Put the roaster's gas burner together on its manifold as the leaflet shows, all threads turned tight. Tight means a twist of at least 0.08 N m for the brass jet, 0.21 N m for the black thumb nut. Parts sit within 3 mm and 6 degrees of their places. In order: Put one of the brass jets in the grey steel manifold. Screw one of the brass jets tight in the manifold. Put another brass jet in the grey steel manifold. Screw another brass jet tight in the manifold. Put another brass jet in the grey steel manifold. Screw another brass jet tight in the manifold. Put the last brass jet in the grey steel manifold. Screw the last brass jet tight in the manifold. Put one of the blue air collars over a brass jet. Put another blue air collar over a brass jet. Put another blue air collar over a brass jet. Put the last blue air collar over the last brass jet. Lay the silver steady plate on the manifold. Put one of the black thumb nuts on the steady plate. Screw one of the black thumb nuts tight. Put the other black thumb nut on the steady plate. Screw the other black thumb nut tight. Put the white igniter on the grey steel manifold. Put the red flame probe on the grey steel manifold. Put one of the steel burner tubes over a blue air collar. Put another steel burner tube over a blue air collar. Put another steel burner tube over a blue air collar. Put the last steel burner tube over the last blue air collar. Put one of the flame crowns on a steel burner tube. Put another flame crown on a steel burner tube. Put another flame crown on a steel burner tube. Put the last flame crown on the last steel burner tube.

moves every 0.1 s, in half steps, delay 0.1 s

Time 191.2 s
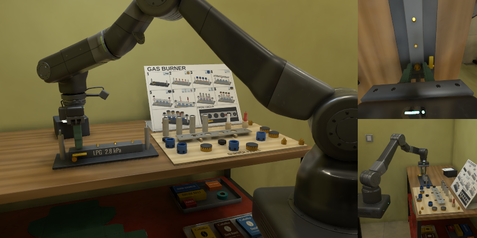C514 R423573447500600500542500409027e494473403

R503498499500394500500
R501498498500394500500
R501498498500394500500
R503498499500396500500
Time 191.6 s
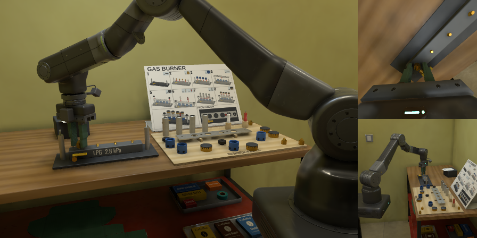C514 R423573447500600500595500468027e494473403

R503498499500396500500
R502498501500394500500
R501498498500394500500
R501498498500394500500
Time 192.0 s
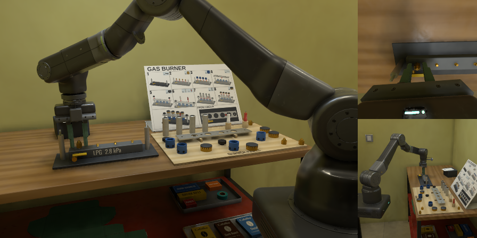C514 R423572447500600500584500555027e494473403

R501498498500394500500
R503498499500396500500
R503498499500396500500
R503498499500394500500
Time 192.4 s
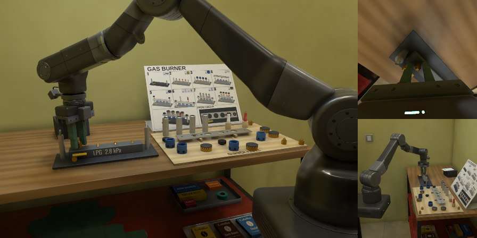C514 R423572447500600500529500596027e494473403

R501498498500394500500
R501498498500394500500
R503498499500394500500
R503498499500394500500
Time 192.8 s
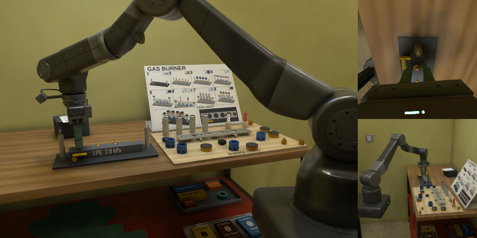C514 R423572447500600500450500587027e494473403

R503498499500396500500
R501498498500396500500
R501498498500394500500
R501498498500394500500
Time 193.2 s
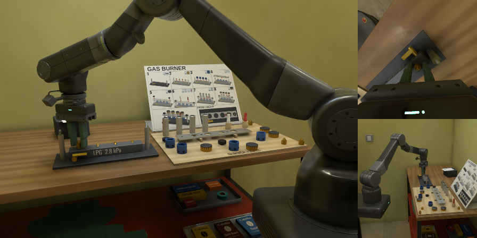C514 R423572447500600500403500525027e494473403

R503498499502402501500
R503498499501440503500
R503498499499478502500
hold
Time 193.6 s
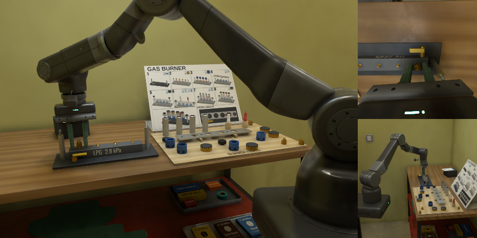C514 R423572447500600500409500459027e494473403

R500498500500502500482
hold
hold
hold
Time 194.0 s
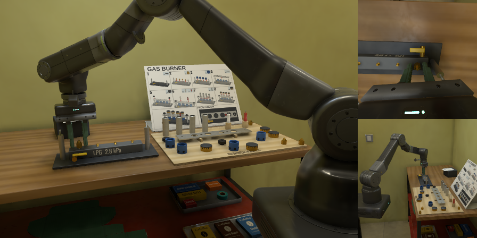C514 R423572447500600500409500459027e494473403

hold
hold
hold
hold
hold
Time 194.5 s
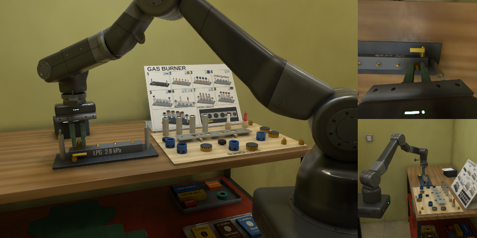C514 R423572447500600500409500459015e494473403

hold
R503498499500544500500
R503498499500588500500
R503498499500604500500
R501498498500606500500
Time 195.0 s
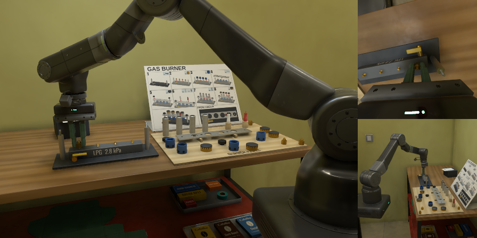C514 R423572447500600500400500491015e494473403

R501498498500606500500
R501498498500606500500
R501498498500604500500
R501498498500604500500
